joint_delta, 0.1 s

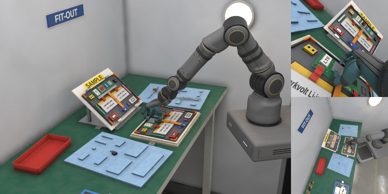R joints -14 28 -31 120 41 1 -10, 494 -137 18, 4 6 -100, 78 -63 0, 16, tips 15 19 91, 15 57 92, 6 38 53. Torso joints 494. Base. Camera 715 1253 764, -13 -90 -41, -99 15 -3

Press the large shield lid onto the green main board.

R497500498501500499500485t500506498i500494498m500500500 B500500500
